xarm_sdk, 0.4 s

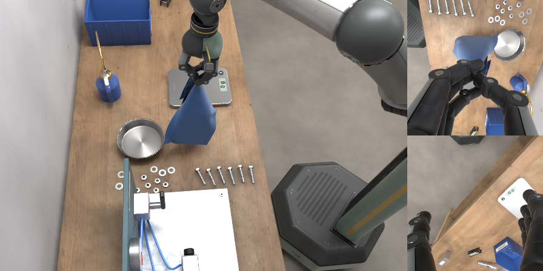R 483 50 1246, 0 0 -100, 0 100 0, 126, tips 0 -75 145, 23 74 147, 0 74 147, -23 74 147. L 505 482 1225, 2 4 -100, 72 70 4, 0, tips 0 7 144, 23 3 144, 0 -9 149, -23 5 144. Camera 133 971 1924, 30 -44 -85, -77 -63 5
right.set_servo_cartesian([483.1, 49.7, 1245.6, -179.8, -0.1, 180.0])
right.set_gripper_position(850)
right.move_thumb(0.0, -75.3, 145.1)
right.move_index(23.0, 73.6, 146.7)
right.move_middle(0.0, 73.6, 146.7)
right.move_ring(-23.0, 73.6, 146.7)
left.set_servo_cartesian([505.2, 481.7, 1224.9, 177.6, -0.5, 134.2])
left.set_gripper_position(0)
left.move_thumb(0.0, 7.1, 143.8)
left.move_index(23.0, 2.5, 143.8)
left.move_middle(0.0, -8.5, 149.3)
left.move_ring(-23.0, 5.1, 143.8)

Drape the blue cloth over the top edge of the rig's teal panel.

right.set_servo_cartesian([483.1, 49.6, 1245.7, -179.9, -0.1, 180.0])
left.set_servo_cartesian([505.3, 481.8, 1224.9, 177.6, -0.5, 134.2])
left.set_gripper_position(2)
left.move_thumb(0.0, -2.7, 138.9)
left.move_index(23.0, 1.9, 143.7)
left.move_middle(0.0, 5.4, 143.6)
left.move_ring(-23.0, 4.8, 143.2)
